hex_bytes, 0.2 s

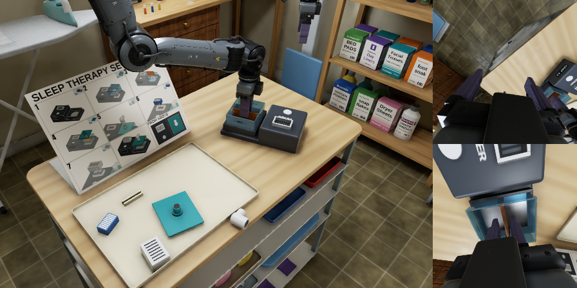R 108 669 956, 0 100 0, -38 0 -92, 26. L 325 516 1234, 0 100 0, -15 0 -99, 94. Base. Camera 742, 1 65 76, 100 -1 0

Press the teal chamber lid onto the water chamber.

7F584165A8028027CAB99800800800800800800000800800800
